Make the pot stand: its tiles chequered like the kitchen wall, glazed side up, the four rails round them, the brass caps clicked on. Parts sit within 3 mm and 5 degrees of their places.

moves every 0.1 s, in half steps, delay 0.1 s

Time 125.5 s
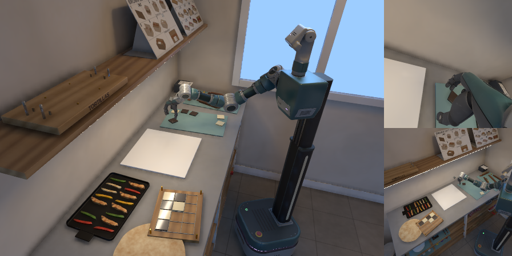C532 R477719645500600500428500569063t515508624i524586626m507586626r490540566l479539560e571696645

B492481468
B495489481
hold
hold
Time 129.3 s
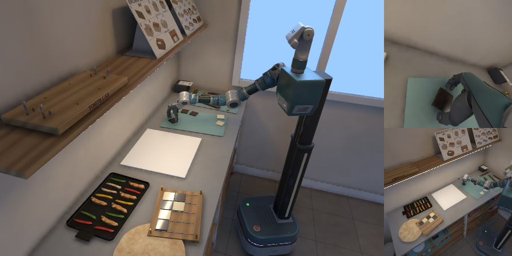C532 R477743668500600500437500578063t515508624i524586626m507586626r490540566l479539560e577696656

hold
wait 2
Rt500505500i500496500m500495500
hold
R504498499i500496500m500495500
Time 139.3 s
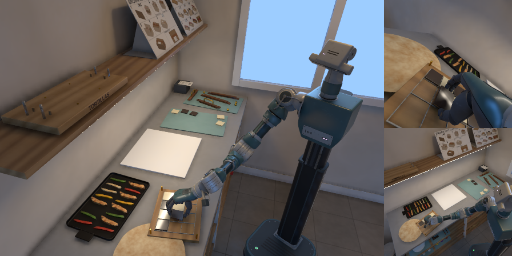C532 R495739457481598493402482509050t516515624i523580625m507580625r489543556l478542551e574705528

Rt500497500i500502500m500502500
Rt500494500i500505500m500505500r500499501l500499501
Ri500505500m499505500r500500503l501497503
Ri500503500m499503500r500498506l501498505
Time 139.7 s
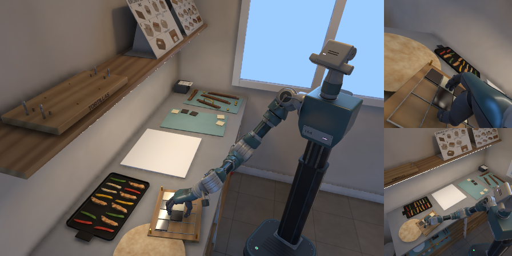C532 R495739457482598494402482509059t516510624i523584625m507584625r490543557l478541551e574705528

Rr500499503l501499503
Rr501497504l500501504
Rt499500500r500499505l500500503
hold
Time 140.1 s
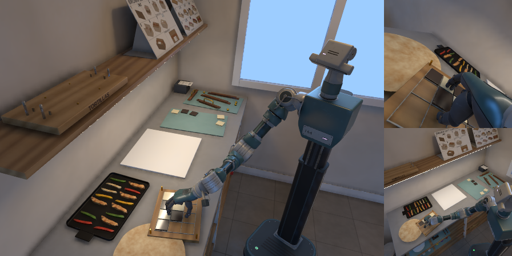C532 R495739457482598494402483509063t516508624i523586625m506586625r490540562l478540556e574705528

Rr500500502l500500502
Rr500500501
R503496501l501500501
R504486505
R506474511
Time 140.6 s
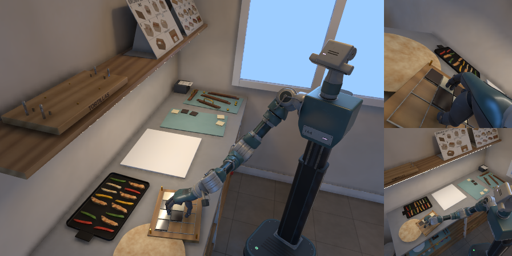C532 R495739457482598494402483509062t515508624i523586625m506586625r490540566l479540559e573705528

R509460524500504500500l500499500
R512454543500508500500
R513460570499512498500e495508549
R518470594501514497500e498512565
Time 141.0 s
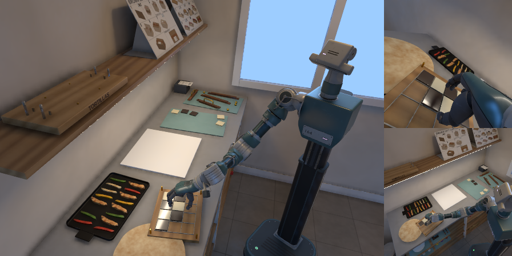C532 R496731464482598494402483513062t515508624i523586625m506586625r490540566l478539559e573706532

R518484606501516497500e506514573
R520494610501518497500
R520498610501520497500
R520498610501520497500
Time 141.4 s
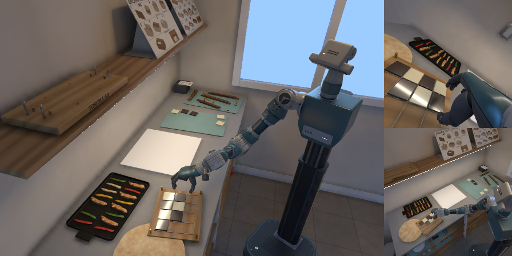C532 R499728484483598496404484524062t515508624i523586625m506586625r490540566l478539559e574709547

R518500611501520497500
R518500613501522497500
R518500613501522497500e522500571
R518500611500522496500e522496571
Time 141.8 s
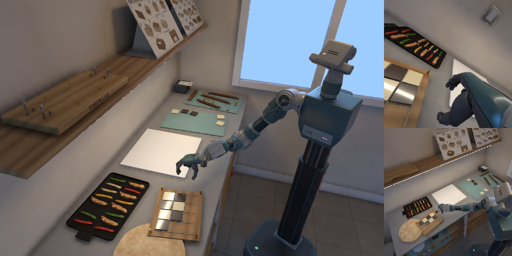C532 R503728511484599499409486540062t515508624i523586625m506586625r490540566l478539559e580712563

R518500611500522496500
R520500610501522497500
R520500610501522497500
R520498610501522497500
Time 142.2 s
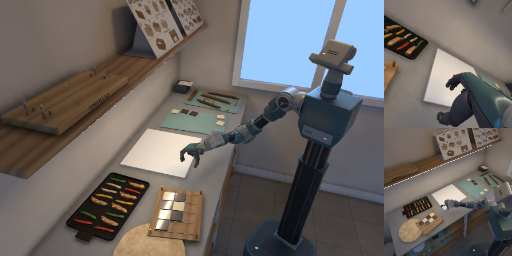C532 R506728535486599501416488554062t515508624i523586625m506586625r490540566l478539559e586711577

R520498610500522496500
R520500610500524496500e538490550
R522500611501524497500e539490547
R524498611501524497500e543492542
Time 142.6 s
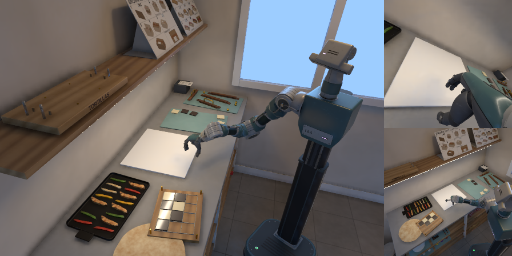C532 R510728558489599503426490567062t515508624i523586625m506586625r490540566l478539559e595710588

R530500608499522498500e545494535
R533500607499524498500e548494531
R539500605501524497500e548494527
R545498603501524497500e550494524
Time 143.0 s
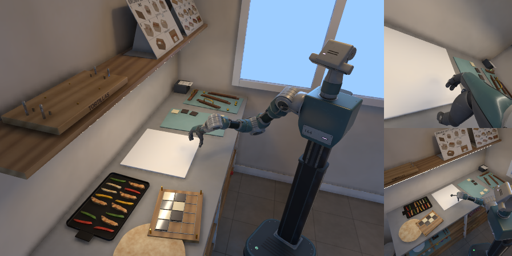C532 R515728579491600503437492577062t515508624i523586625m506586625r490540566l478539559e605709596

R548500602499522496500e553494521
R550500599499522496500e550494520
R551500598499524498500e549492516
R551500598499524498500e546492515
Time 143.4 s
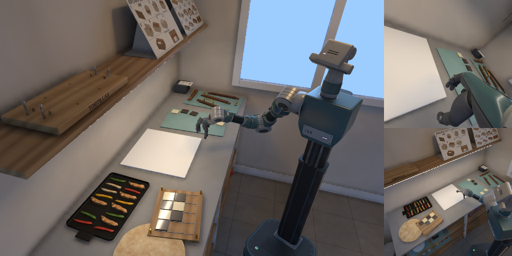C532 R526728604494600504453494588062t515508624i523586625m506586625r490540566l478539559e616708601

R551498598499522498500e542490514
R551500598499522498500e536490512
R552500600499522498500e534490511
R551500598499522498500e528488513
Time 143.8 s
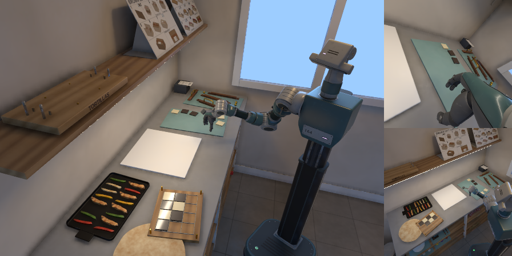C532 R535727623496600503466496594062t515508624i523586625m506586625r490540566l478539559e626706604

R551500598499522498500e524486512
R551500598499520498500e520484514
R550498599499520498500
R551500598499520498500
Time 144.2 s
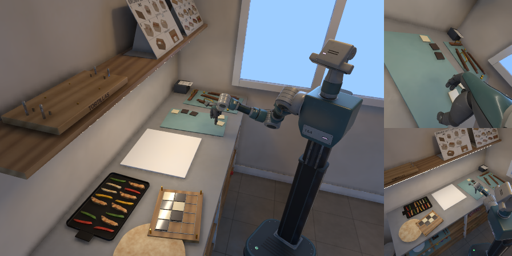C532 R547728648498600502483498598062t515508624i523586625m506586625r490540566l478539559e632703607

R549502597499518498500
R548506595499518498500
R542510589499518498500e499480520
R536516580502516499500e494480519
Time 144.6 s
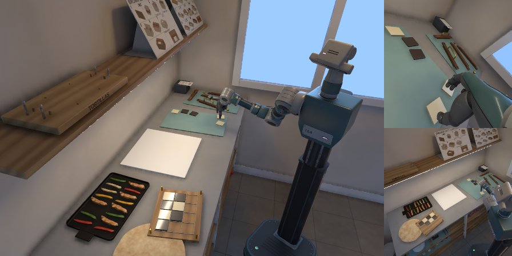C532 R556728666499600500495500600062t515508624i523586625m506586625r490540566l478539559e634700610

R526522565502512499500
R521526550500510500500
R514526537500508500500
R510524526
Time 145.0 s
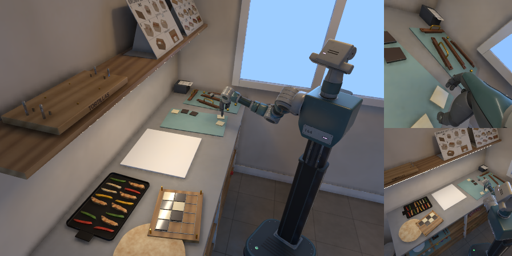C532 R563733682500600500505501600062t515508624i523586625m506586625r490540566l478539559e633697613

R506518515502502499500
R504516505
R502512499
R501508497
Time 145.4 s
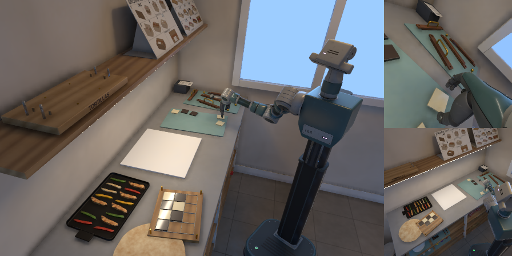C532 R564738686500600500507500600062t515508624i523586625m506586625r490540566l478539559e632697613

hold
R499500496
R499500496
hold
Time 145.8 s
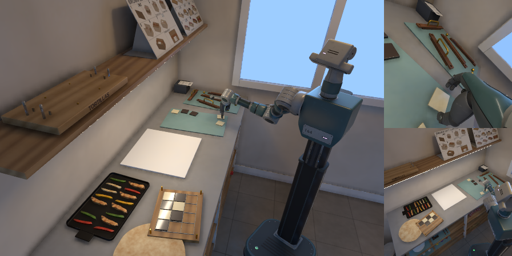C532 R564739686500600500507500600062t515508624i523586625m506586625r490540566l478539559e632697613

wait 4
R498498494
hold
hold
hold
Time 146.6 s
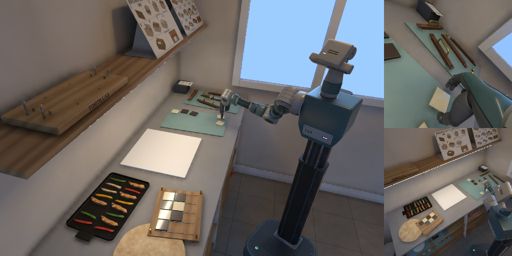C532 R564739686500600500507500600062t515508624i523586625m506586625r490540566l478539559e631697612

R497504497
R492512496
R492516496
R497516497
R499512496
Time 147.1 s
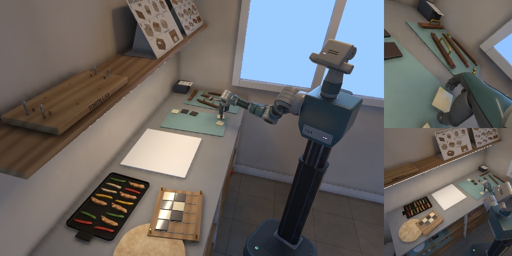C532 R562741686500600500507500600062t515508624i523586625m506586625r490540566l478539559e630698612

R500508496
hold
hold
hold
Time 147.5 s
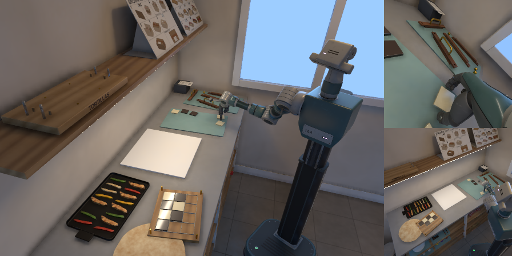C532 R562743686500600500507500600062t515508624i523586625m506586625r490540566l478539559e630698612

hold
R501500497t500503500i501498500m500498500
R501498497t500506500i501495500m500495500
R501496497i500495500
Rt500505500i500495500m500495500
Rt500504500i500495500m500495500
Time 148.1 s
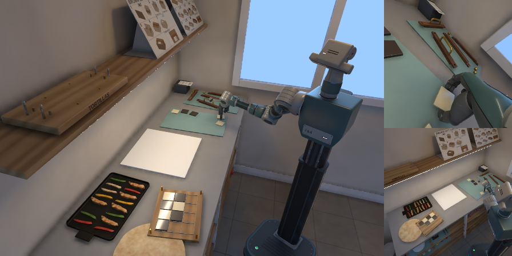C532 R562743686500600500507500600053t515513624i524581625m506581625r490540566l478539559e630698612

Rt500504500i500495500m500495500
Rt500501500i500499500m500499500
Rt501507500i499498500m500499500r500500499l501500499
Rt501512498i499496499m500497499r500500497l501500497
R499496496t501514498i499495499m500495499
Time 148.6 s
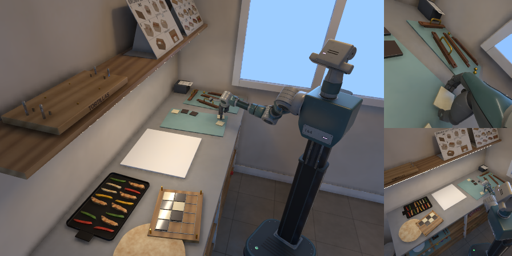C532 R562743686500600500507500600049t515515625i524579626m506579625r490540566l479539559e630698612

R498486494t501514498i500492499m500493498r500500497l501500497
R498472488t500513498r500500497
R494456477500496500500r500500497l501501498
R489444464500492500500r500500497l500500498
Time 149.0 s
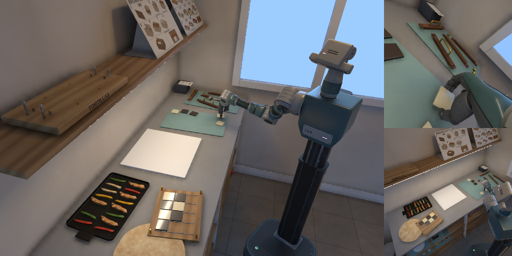C532 R562739684500600500507500600047t515516624i524578625m507578625r490540562l479539555e630698612

R476444441503488501500
R465454417503486501500t501513498r500501497l500500498e507504495
R457470401503484501500e501510491
R453484396500482500500e493516488
